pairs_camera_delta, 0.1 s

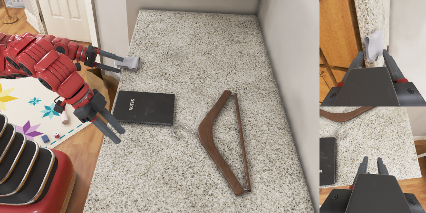R -114 78 816, 56 68 47, -25 68 -69, 24. L -171 -173 1240, 95 27 17, 31 -66 -69, 53. Camera 757, 1 -71 -70

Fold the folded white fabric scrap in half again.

R: position x=+0 y=+0 z=+0 | L: position x=+2 y=-2 z=-2 rotation rx=+0.0 ry=-0.1 rz=+0.2 grip=-21
